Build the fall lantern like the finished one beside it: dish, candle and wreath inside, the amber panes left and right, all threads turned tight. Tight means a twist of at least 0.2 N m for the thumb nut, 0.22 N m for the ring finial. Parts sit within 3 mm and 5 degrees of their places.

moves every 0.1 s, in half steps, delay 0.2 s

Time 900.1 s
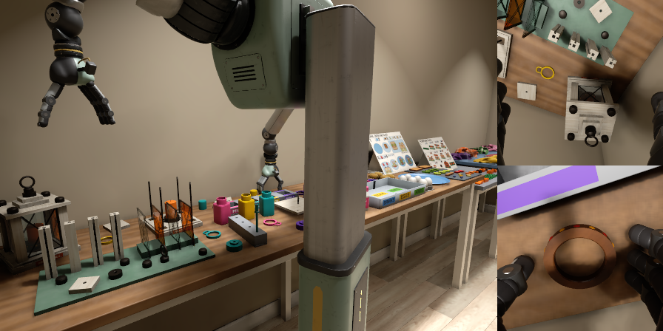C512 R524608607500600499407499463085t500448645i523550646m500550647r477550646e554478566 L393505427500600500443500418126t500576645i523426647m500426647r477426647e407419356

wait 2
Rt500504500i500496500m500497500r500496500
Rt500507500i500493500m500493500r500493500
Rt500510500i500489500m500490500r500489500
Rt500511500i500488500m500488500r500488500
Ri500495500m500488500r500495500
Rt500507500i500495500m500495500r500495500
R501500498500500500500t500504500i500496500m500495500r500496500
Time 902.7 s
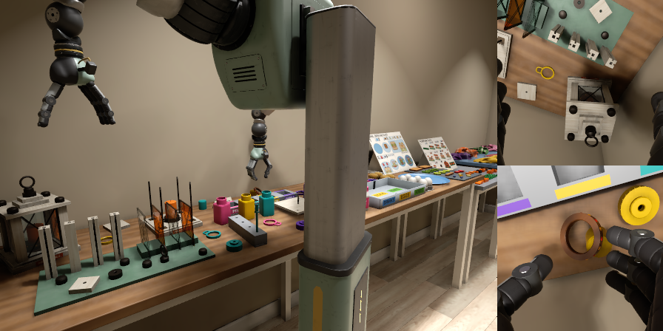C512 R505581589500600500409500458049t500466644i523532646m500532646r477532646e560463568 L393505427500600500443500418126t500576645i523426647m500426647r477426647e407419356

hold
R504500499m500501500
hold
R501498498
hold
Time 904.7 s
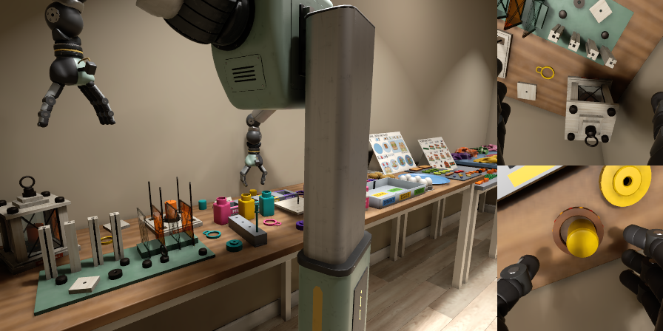C512 R502594597498600499404498474074t500453645i523545646m500545646r477545646e551472567 L393505427500600500443500418126t500576645i523426647m500426647r477426647e407419356

hold
hold
R501512498
R501526498
R501532496
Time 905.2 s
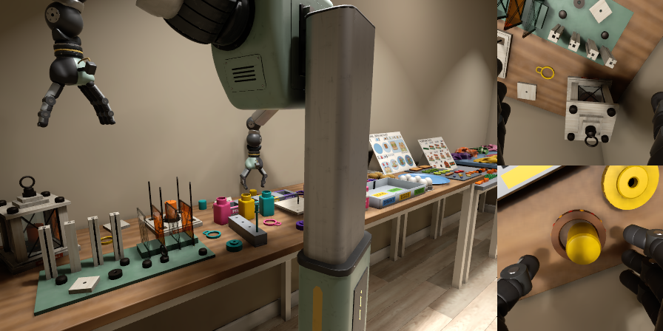C512 R502596597498600499404498474075t500453645i523545646m500545646r477545646e551473567 L393505427500600500443500418126t500576645i523426647m500426647r477426647e407419356

R501532496
R501530498e476518496
R501528498e472516497
R500520500e480516495
R501514498
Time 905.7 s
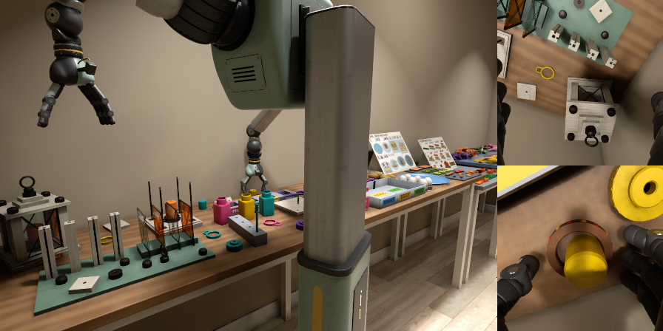C512 R502605597498600499404498474075t500453645i523545646m500545646r477545646e546478566 L393505427500600500443500418126t500576645i523426647m500426647r477426647e407419356

R501506498
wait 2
Rt500502500i500498500m500498500r500498500
Rt500505500i500495500m500494500r500494500
Rt500509500i500491500m500491500
Rt500511500i500495500m500495500r500495500
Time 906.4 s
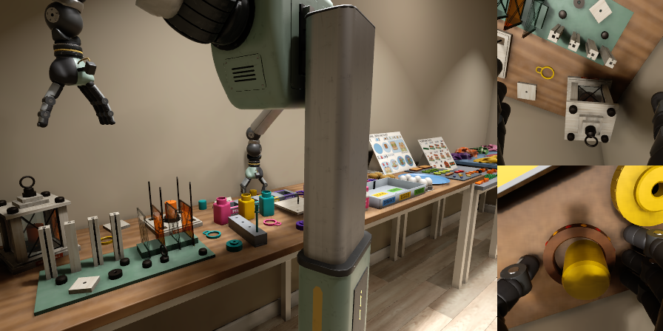C512 R502607597499600499404498474074t500453645i523545646m500544646r477544646e545480566 L393505427500600500443500418126t500576645i523426647m500426647r477426647e407419356

R499500498t500505500i500495500m500495500r500495500
Rt500505500i500495500m500496500r500495500
Rt500501500i500499500m500499500r500500501
Rt500505499i500499500m500498500r500499500
Rt500508499i500499500m500497500r500499500
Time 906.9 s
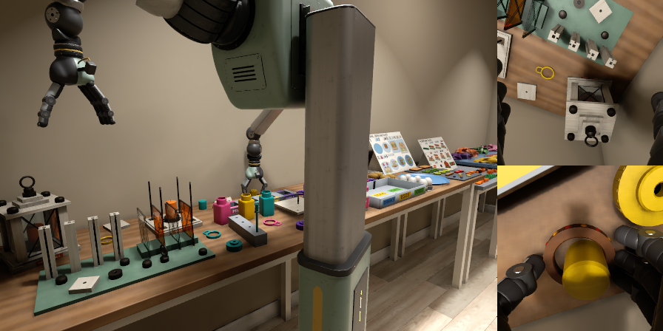C512 R503607597499600499404499474062t500459645i523536647m500538646r477536646e545480566 L393505427500600500443500418126t500576645i523426647m500426647r477426647e407419356

hold
Rt500508500i500497500m500495500r500497500
Rm500494500
R499498498t500508500i500497500
Rt500508499m500492499r500498500
R499498498m500491499r500498500
R499496498i500498500
R499494498m500490499
R499488498
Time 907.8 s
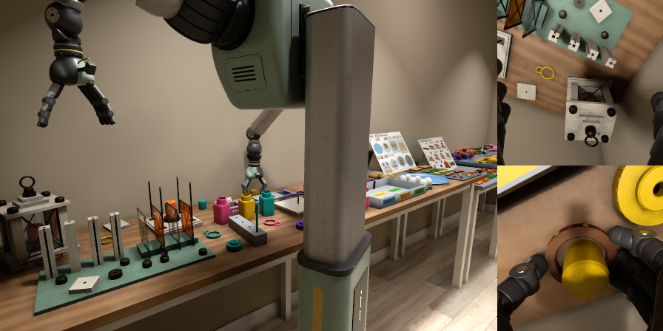C512 R502607597498600499404498474059t500462645i523533647m500539647r477533646e545479566 L393505427500600500443500418126t500576645i523426647m500426647r477426647e407419356

R497478497
R497468497
R497458497
R499448498
R501442498
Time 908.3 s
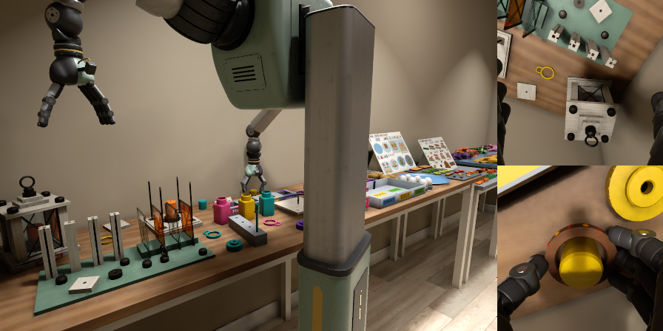C512 R502602597498600499404498473059t500462645i523533647m500539647r477533646e548476567 L393505427500600500443500418126t500576645i523426647m500426647r477426647e407419356

R496436493
R485432483
R464442456500496500500e499470504
R441454431499490498500
R427462418499488498500
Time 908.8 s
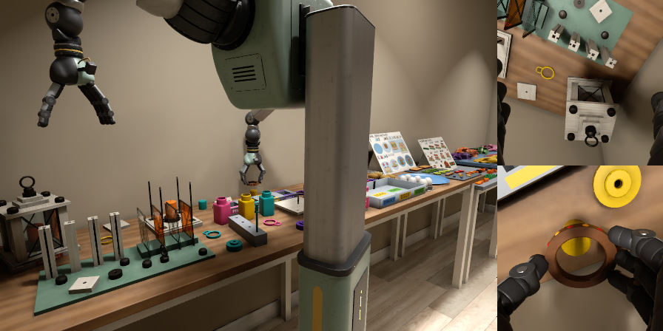C512 R499586594498600500404498473059t500462645i523533647m500539647r477533646e554467568 L393505427500600500443500418126t500576645i523426647m500426647r477426647e407419356

R424464414500488500500
R426464414500488500500
R425464412500488500500e435492498
R425464412500488500500e429486496
R426466414499490498500
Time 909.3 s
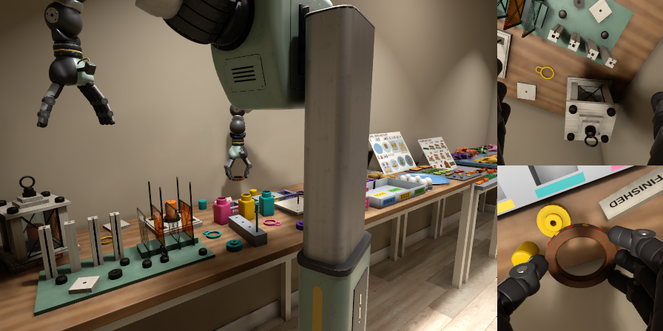C512 R480576573498600500407498463059t500462645i523533647m500539647r477533646e542464568 L393505427500600500443500418126t500576645i523426647m500426647r477426647e407419356

R426466414499490498500
R423464412498488501500
R426464416498488501500
R426464414500488500500
R426466414500488500500e410488465
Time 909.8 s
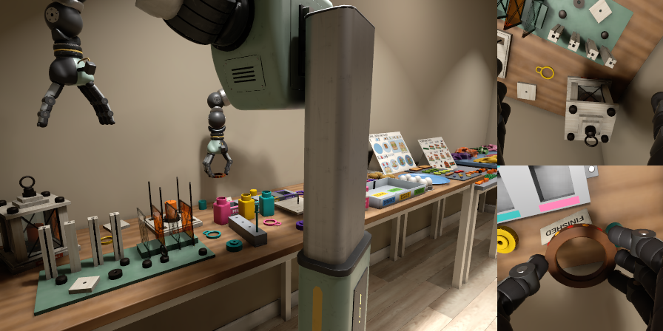C512 R459567550499600499412498453059t500462645i523533647m500539647r477533646e523462565 L393505427500600500443500418126t500576645i523426647m500426647r477426647e407419356

R426470414500488500500e406486458
R424478414500490500500e409492451
R423486411500490500500
R423492411500488500500
R426502414501486502500e411492428
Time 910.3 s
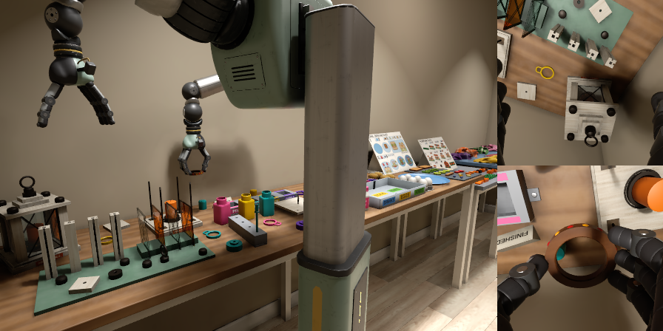C512 R438560527499600499417499444059t500462645i523533647m500539647r477533646e499460553 L393505427500600500443500418126t500576645i523426647m500426647r477426647e407419356

R440526429501490502500e426496430
R456548450499494502500
R479568476498496501500
R499578496
R505564503501500502500
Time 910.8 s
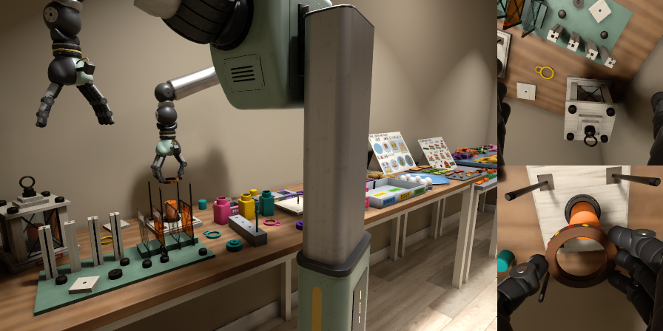C512 R421567508499600499422499437059t500462645i523533647m500539647r477533646e482464538 L392505426500600500443500418126t500576645i523426647m500426647r477426647e407419356

R504542501
R502524499
R502512499
hold
hold
